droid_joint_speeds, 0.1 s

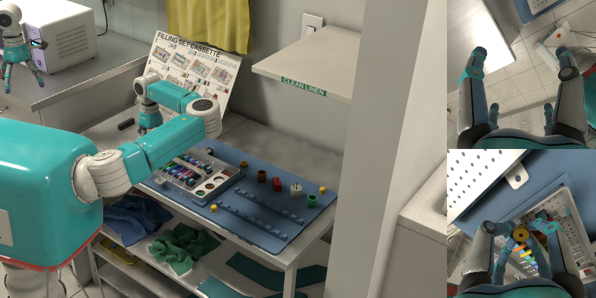R joints 93 50 -75 96 -85 88 -14, 496 -160 810, 0 0 -100, -18 -98 0, 30, tips 0 -22 123, 21 0 123, 0 22 123, -22 0 123. L joints 100 69 -51 107 -65 113 -22, 410 249 1010, 0 0 -100, 0 -100 0, 126, tips 0 73 123, 73 0 123, 0 -73 123, -73 0 123. Torso joints 269. Base. Camera -861 -922 1789, 78 29 -55, 35 -94 0

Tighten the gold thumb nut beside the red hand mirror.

[-0.06, 0.00, 0.06, 0.00, -0.04, 0.03, -2.15, 0.76, 0.000, 0.000, 0.000, 0.000, 0.000, 0.000, 0.000, 0.000, 0.000, 0.000, 0.000, 0.000, 0.00, -0.01, 0.00, 0.00, -0.01, 0.00, 0.01, 0.00, 0.000, 0.000, 0.000, 0.000, 0.000, 0.000, 0.000, 0.000, 0.000, 0.000, 0.000, 0.000, 0.004, 0.000, 0.000, 0.00]
